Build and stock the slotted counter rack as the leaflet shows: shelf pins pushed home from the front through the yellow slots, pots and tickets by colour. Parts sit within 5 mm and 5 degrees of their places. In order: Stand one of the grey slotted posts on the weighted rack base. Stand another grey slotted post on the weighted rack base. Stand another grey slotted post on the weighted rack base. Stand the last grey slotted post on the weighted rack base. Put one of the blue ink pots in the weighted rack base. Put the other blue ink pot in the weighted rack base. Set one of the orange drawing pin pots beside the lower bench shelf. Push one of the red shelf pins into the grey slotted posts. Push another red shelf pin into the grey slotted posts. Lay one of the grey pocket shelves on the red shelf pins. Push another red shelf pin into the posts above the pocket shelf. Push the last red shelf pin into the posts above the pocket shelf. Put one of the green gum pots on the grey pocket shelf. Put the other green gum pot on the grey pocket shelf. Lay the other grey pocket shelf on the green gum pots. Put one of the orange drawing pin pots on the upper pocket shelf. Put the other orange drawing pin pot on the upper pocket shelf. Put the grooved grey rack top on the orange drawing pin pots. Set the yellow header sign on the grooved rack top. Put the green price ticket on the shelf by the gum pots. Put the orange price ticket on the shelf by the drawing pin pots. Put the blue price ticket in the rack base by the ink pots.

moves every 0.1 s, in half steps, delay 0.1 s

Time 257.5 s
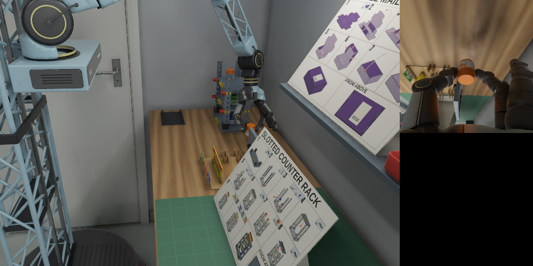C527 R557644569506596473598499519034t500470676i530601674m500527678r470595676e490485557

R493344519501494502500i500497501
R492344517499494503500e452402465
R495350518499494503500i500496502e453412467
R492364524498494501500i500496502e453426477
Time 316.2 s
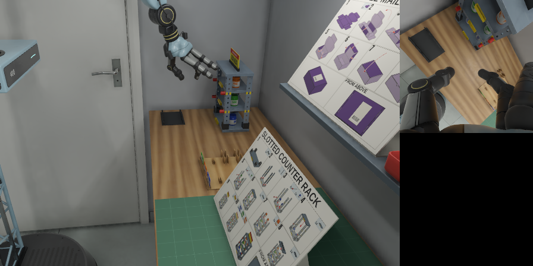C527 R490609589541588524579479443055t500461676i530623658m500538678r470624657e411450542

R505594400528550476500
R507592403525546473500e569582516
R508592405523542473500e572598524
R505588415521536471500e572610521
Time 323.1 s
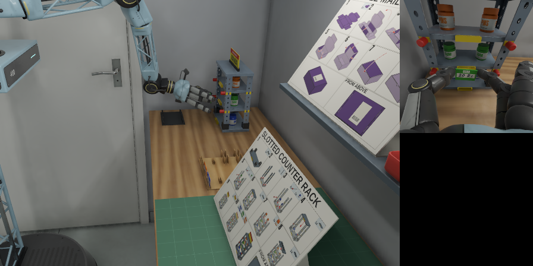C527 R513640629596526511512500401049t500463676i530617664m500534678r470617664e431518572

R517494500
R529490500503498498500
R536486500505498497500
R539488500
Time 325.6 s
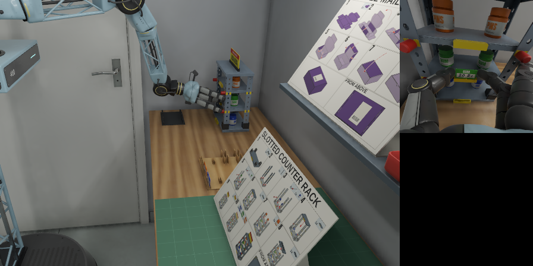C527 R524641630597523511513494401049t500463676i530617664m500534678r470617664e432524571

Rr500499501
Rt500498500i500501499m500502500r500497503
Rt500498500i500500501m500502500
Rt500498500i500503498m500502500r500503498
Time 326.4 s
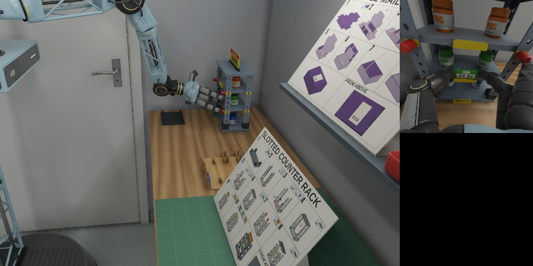C527 R524641630597523511513494401054t500460676i530622660m500538678r470622660e432524571

Ri500502498r500502498
Ri500502498
R497500499i500504497
R493498497r500503497
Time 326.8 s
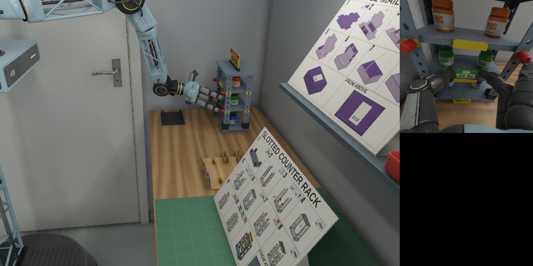C527 R524641630597523511513494401055t500460676i530622659m500538678r470622660e433524571

R486498497i500502498
R475496495
R461498488
R451498470
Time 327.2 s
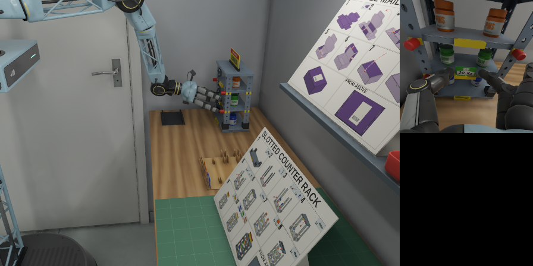C527 R521641629597523511513494401055t500460676i530625657m500538678r470622660e432522572

R449504445
R459510414
R469518390e516486474
R478524375
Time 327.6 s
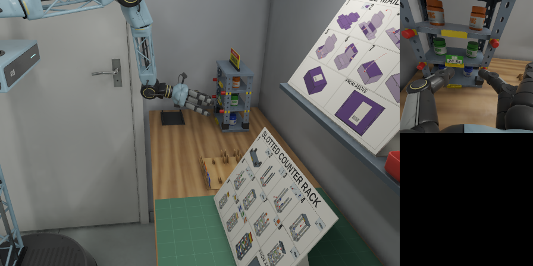C527 R511643613597523512513494401055t500460676i530625657m500538678r470622660e434517568

R483526369r500504496
R486528362498500501500
R486530358
R483528357e531512453
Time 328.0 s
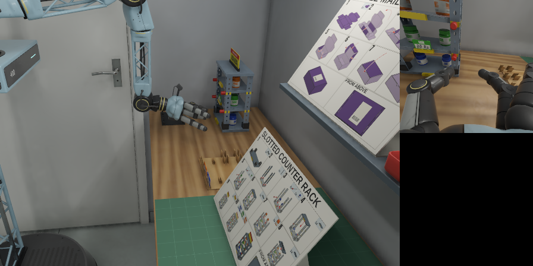C527 R507648586596524512514493401055t500460676i530625657m500538678r470622660e440517558

R483528357r500505496e531522453
R485528363e531524450
R484528366r500502498e532524444
R484526366e529528447
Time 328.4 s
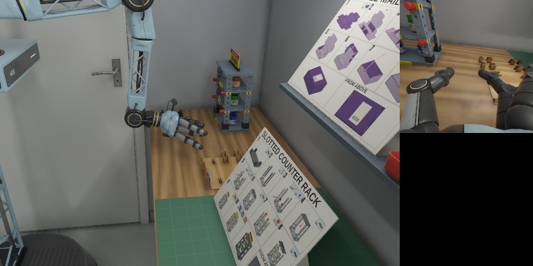C527 R504654558596524512514493401055t500460676i530625657m500538678r470625656e447521548

R482528360498500501500e531532438
R483530357e529538437
R485528360e526540439
R486524379
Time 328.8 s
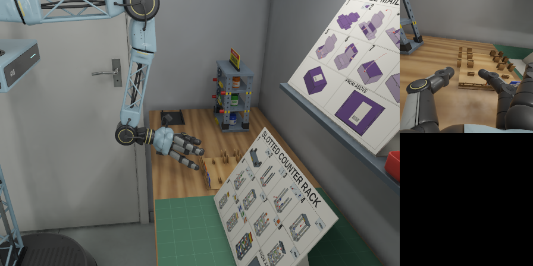C527 R500660529596525512514493401055t500460676i530625657m500538678r470625657e452529535

R488518404500502500500
R492514431
R494510456
R498504479500500500500
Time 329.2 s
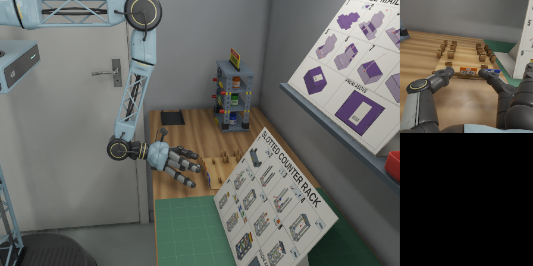C527 R499663514596525512514493401055t500460676i530625657m500538678r470625657e455534527

hold
hold
hold
R503502501
R508506502
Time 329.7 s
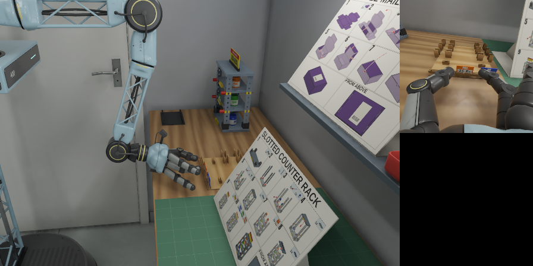C527 R499663513596525512514493401055t500460676i530625657m500538678r470625657e455534526

R517514503
R521518505499500498500e498518508
R525518505
R525514505
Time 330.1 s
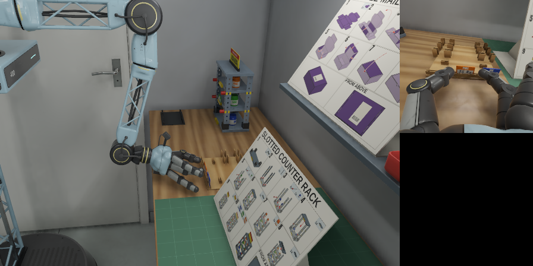C527 R503666514596525512514493401055t500460676i530625657m500538678r470625657e455537527

R522510504
R518504505
R514502503
R510502500
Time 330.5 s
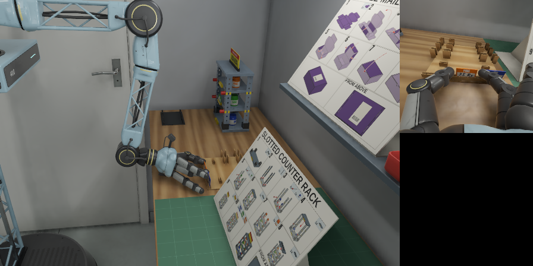C527 R507668515596525511514493401054t500460676i530625657m500537678r470625657e455537527

hold
Rm500503501
Rm500504501
Rt500503500m500498501
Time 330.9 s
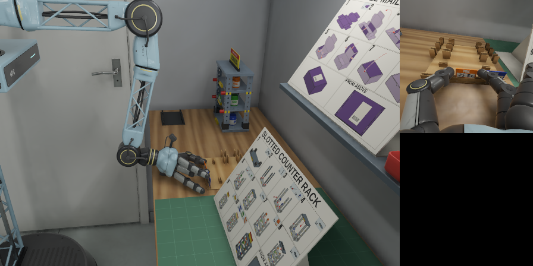C527 R507668515596525511513493401052t500460676i530625657m500536678r470625657e455537527

Rt500505500m500496500
Rm500496500
Rt500501500m500499500
Ri500498502r500498502
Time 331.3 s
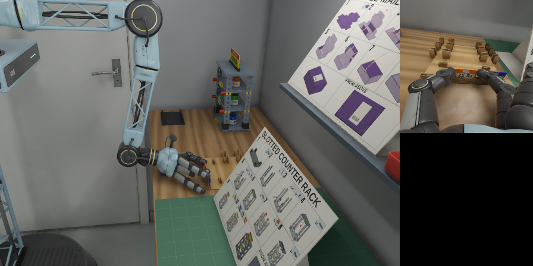C527 R507668515596525511514493401048t500462676i530625657m500533678r470625657e455537527

Ri500497503r500497503
hold
Ri500499501r500499501
hold
R500496500
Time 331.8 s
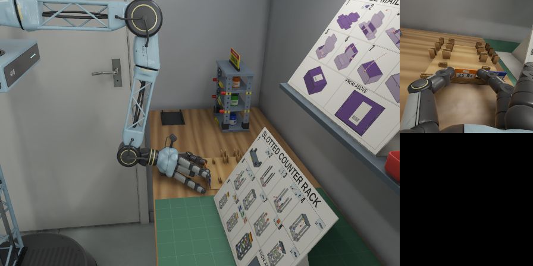C527 R507668515596525511514493401048t500462676i530623659m500533678r470622659e455537527

R500492500
R497482499
R489472498
R482462505502500499500
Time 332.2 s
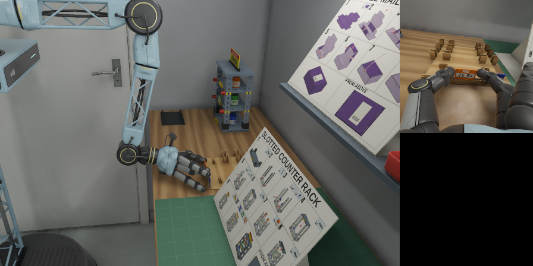C527 R507666514596525511514493401048t500462676i530623659m500534678r470622659e455536527

R474456518e494462516
R474452544e488454532
R484450576e483446543
R497450603503500501500e477440552
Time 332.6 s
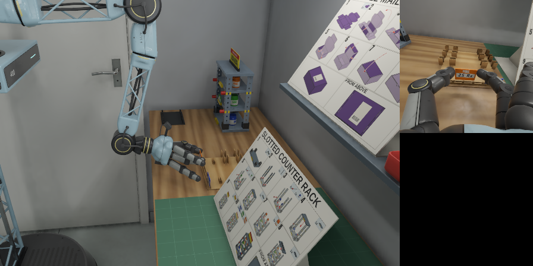C527 R502656520596525512514493401048t500462676i530623659m500534678r470622659e454528530

R509452624e472436558
R514452635e467438561
R517450639503500501500e464442558
R517450639e464444554
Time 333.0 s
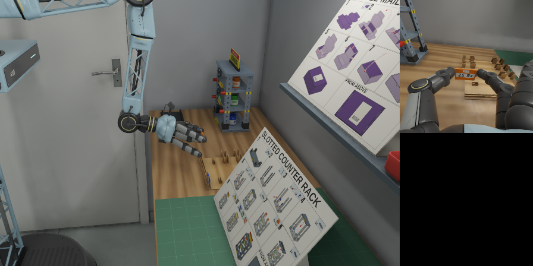C527 R504645549596525512514495401048t500462676i530623659m500534678r470622659e447512544

R515450637503500501500e463448552
R515452637e463456549
R517450639503500501500e462458547
R515452637504500502500e463462545
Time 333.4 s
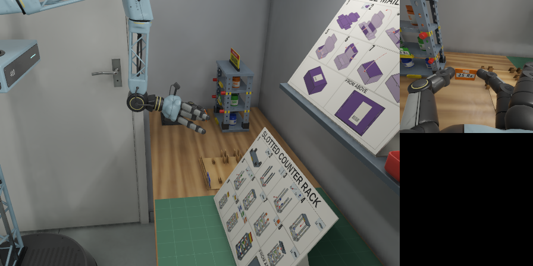C527 R507635577596525512513497401048t500462676i530623659m500534678r470622659e439503554

R515450637
R515450637
R517450639503500501500
R514454631
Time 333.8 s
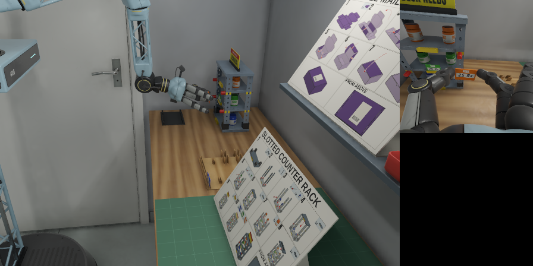C527 R510627602596525512513498401048t500462676i530623659m500534678r470622659e434498561

R512458618
R511464594501498502500
R508474565
R505486535
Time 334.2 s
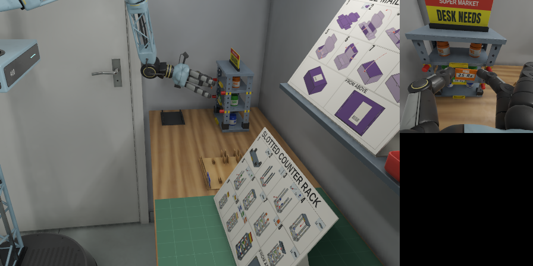C527 R513618625596526512513499401048t500462676i530623659m500534678r470622659e428497568

R502494513503500501500
hold
hold
hold
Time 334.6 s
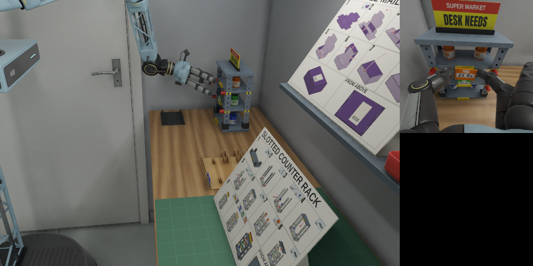C527 R513618627596526512513500401048t500462676i530623659m500534678r470622659e427497568

R507498500
R514496503
R527492504501500497500e498504504
R533488506
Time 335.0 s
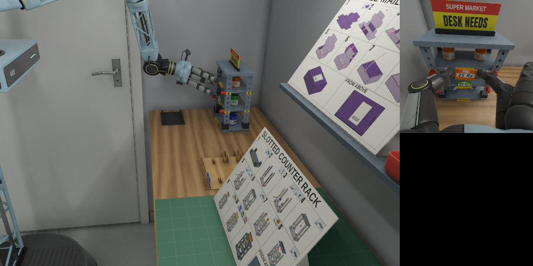C527 R516617628596525512513500401048t500462676i530623659m500534678r470622659e427497568

R537490509
R538492506502500499500
R530500501
R521504503
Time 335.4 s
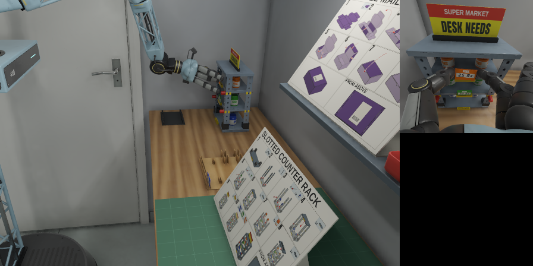C527 R523616629596524512513501401048t500462676i530623659m500534678r470622659e429499568

R510506500
R504508499
R501508497
R501504497
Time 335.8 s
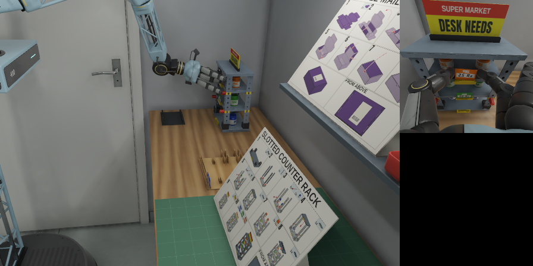C527 R525617629596524513513501401048t500462676i530623659m500534678r470622659e429501568

R501502497497500499500
R499500498494500499500
R498502501491500497500
R499502503489500498500
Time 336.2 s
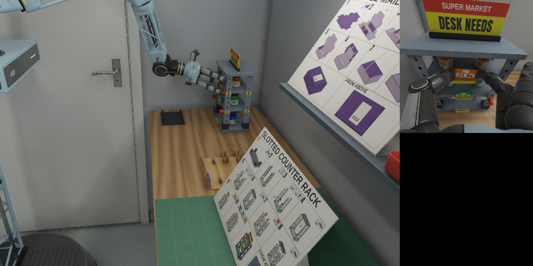C527 R525617629596524512513498401048t500462676i530623659m500534678r470622659e429501568

R499506503492500498500
R499506503494500499500
R498506501
R500504500
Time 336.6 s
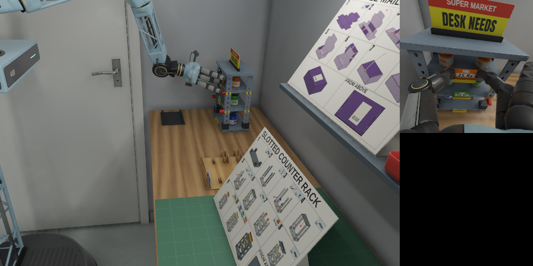C527 R525619630597523511513493401048t500462676i530623659m500534678r470622659e428503570

hold
hold
hold
hold
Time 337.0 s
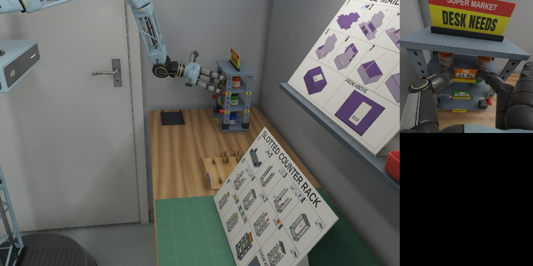C527 R525619629597523511513493401048t500462676i530623659m500534678r470622659e428503570

hold
Rt500499500m500501500
hold
Rt500498500m500501500
Rm500502500
Rt500498500m500503500
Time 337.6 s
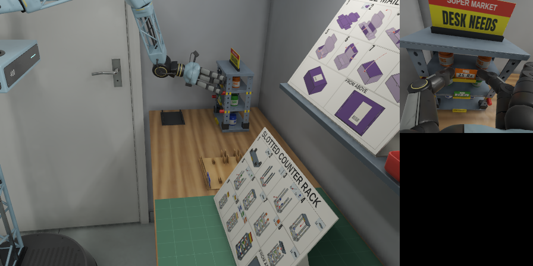C527 R525619629597523511513493401051t500461676i530623659m500535678r470622659e428503570

Rt500499500i500501499m500503500r500501499
Ri500502498r500502498
hold
Rr500503497
Ri500503497
hold
R497500499r500504496
R494500499i500504496
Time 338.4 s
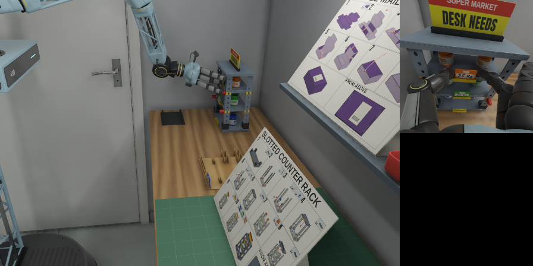C527 R525619629597523511513493401055t500460676i530622660m500538678r470622660e428503570

R487498499
R472496495
R459496489i500503497
R451502470
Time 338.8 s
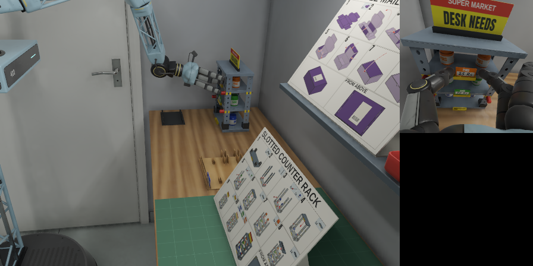C527 R521619629597523511513492401055t500460676i530622660m500538678r470622660e427501571

R452508448i500503497
R462522415
R474534390
R483542371i500503497
